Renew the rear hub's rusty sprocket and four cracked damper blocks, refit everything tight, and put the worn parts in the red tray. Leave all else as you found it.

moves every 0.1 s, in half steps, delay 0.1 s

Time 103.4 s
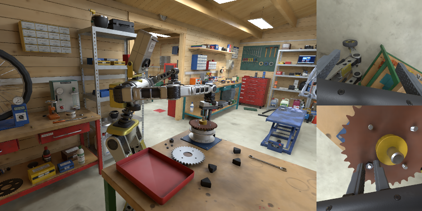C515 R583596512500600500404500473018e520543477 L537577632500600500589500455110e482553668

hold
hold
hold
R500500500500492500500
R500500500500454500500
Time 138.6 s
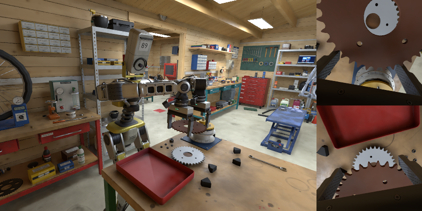C515 R524583433498600499431500572110e454535431 L552583460501600502431500572110e557536531

B500500495
hold
B500500492
B500500481
B500500473
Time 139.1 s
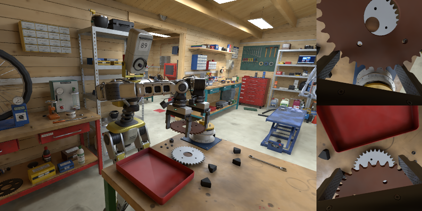C515 R522583432498600499433500574110e451535431 L551583458501600502432500574110e557536529

B500500478
hold
hold
hold
hold
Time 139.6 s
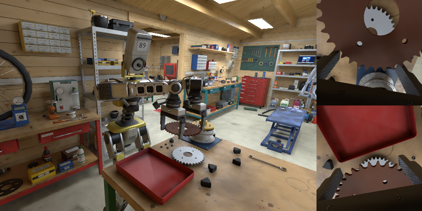C515 R515583428498600499437500578110e445535431 L545583452501600502437500577110e556536522

hold
R487510501503498495500 L463510482
R466528488503496495500 L439528470497498503500
R449542479503494497500 L421540460497496503500
R446544476 L419542460495496503500
